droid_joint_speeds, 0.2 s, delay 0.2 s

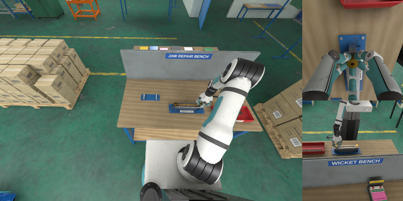R joints 28 52 94 0 34 -151, 560 -260 98, 0 0 -100, -55 83 0, 22, tips 0 -19 146, 19 -6 146, 12 15 146, -11 15 146, -19 -6 146. Torso joints 869. Base. Camera 14 187 944, 56 1 -83, 3 -100 0

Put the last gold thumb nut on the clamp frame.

[0.00, 0.00, 0.00, 0.00, 0.00, 1.97, 0.95, 0.000, 0.000, 0.000, 0.000, 0.000, 0.000, 0.000, 0.000, 0.000, 0.000, 0.000, 0.000, 0.000, 0.000, 0.000, 0.000, 0.000, 0.000, 0.00]
